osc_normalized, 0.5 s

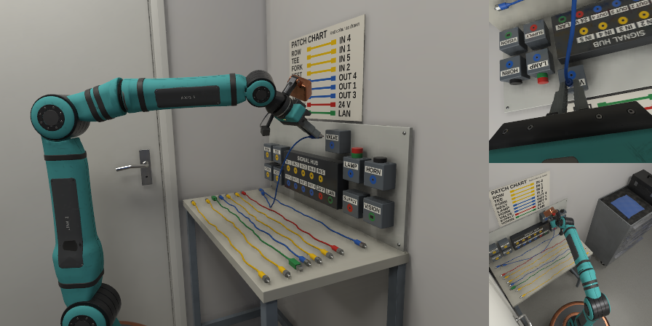R 720 -239 306, 79 -7 -61, 9 100 0, 13. Camera 63 -1054 406, 45 88 -18, 89 -46 -3

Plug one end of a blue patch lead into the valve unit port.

[0.055, 0.002, -0.095, -0.019, -0.112, 0.000, 1.00]
